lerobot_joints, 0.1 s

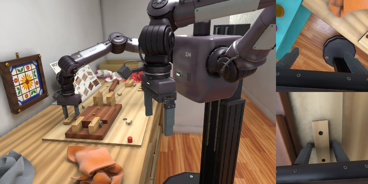R joints 105 19 -131 53 -68 32 -115, 640 -243 848, 0 0 -100, 87 -50 0, 50. L joints -13 135 27 115 -75 42 137, 413 307 1037, 0 0 -100, 0 -100 0, 110. Torso joints 637. Base. Camera 614 734 1279, -31 -89 -32, -94 34 -4
{"right_j1.pos": 104.7, "right_j2.pos": 18.6, "right_j3.pos": -130.5, "right_j4.pos": 52.6, "right_j5.pos": -68.4, "right_j6.pos": 32.4, "right_j7.pos": -114.6, "right_grip.pos": 45, "left_j1.pos": -13.2, "left_j2.pos": 134.8, "left_j3.pos": 27.0, "left_j4.pos": 115.3, "left_j5.pos": -74.9, "left_j6.pos": 41.8, "left_j7.pos": 137.4, "left_grip.pos": 100, "t1.pos": 637.1, "forward.pos": 0.0, "left.pos": 0.0, "turn_left.pos": 0.0}

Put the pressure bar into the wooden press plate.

{"right_j1.pos": 104.7, "right_j2.pos": 18.6, "right_j3.pos": -130.5, "right_j4.pos": 52.7, "right_j5.pos": -68.5, "right_j6.pos": 32.2, "right_j7.pos": -114.5, "right_grip.pos": 9, "left_j1.pos": -13.2, "left_j2.pos": 134.8, "left_j3.pos": 27.0, "left_j4.pos": 115.3, "left_j5.pos": -74.9, "left_j6.pos": 41.7, "left_j7.pos": 137.3, "left_grip.pos": 100, "t1.pos": 637.1, "forward.pos": 0.1, "left.pos": 0.0, "turn_left.pos": 0.0}
